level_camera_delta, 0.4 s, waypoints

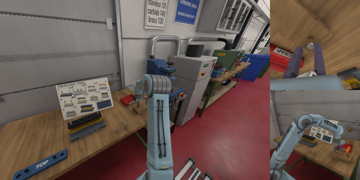R 29 503 645, 0 100 1, -1 1 -100, 28. Base. Camera 585, 0 48 88, 100 0 0

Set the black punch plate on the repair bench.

R440474466500489500538 B500500500
